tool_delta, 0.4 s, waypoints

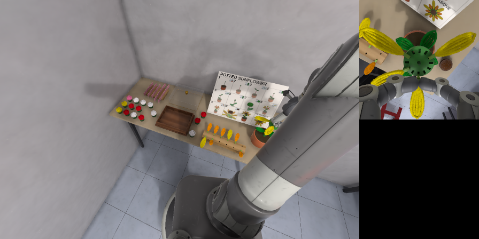R 524 586 393, 4 100 0, 99 -4 14, 0, tips 0 -13 158, 30 110 168, 0 9 160, -30 111 167. Base. Camera 811, 0 81 59, 100 0 0

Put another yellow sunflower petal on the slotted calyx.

R500500510500500500500t500502499i500500500m500497499r500500500 B500500500
